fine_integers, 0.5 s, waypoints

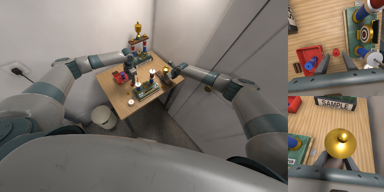R 771 -69 19, 37 38 -85, 71 -70 0, 57. L 644 213 63, -1 0 -100, -70 -71 0, 54. Base. Camera 125 12 728, 50 9 -86, 17 -99 0
77098,-6891,1864,-26083,-10932,-7489,5706,64357,21304,6323,29034,-11974,-163,5370,0,0,0

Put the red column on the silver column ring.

77078,-6884,1969,-26071,-10933,-7507,4699,64381,21171,2476,29068,-11980,-54,5370,1,-7,0
